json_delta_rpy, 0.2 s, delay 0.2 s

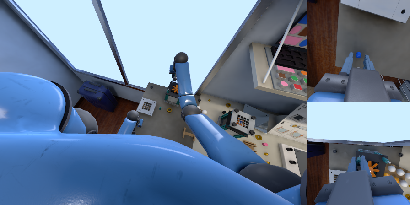R 667 15 241, 29 6 -96, 19 -98 -1, 15. L 259 201 33, 1 0 -100, 1 -100 0, 34. Base. Camera 90 17 871, 43 12 -89, 28 -96 0

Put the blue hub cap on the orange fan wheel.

{"right": {"position": {"x": 0.3, "y": 0.2, "z": -6.8}, "grip": 0.00}, "left": {"position": {"x": 0.2, "y": 0.4, "z": -1.6}, "grip": 0.00}}
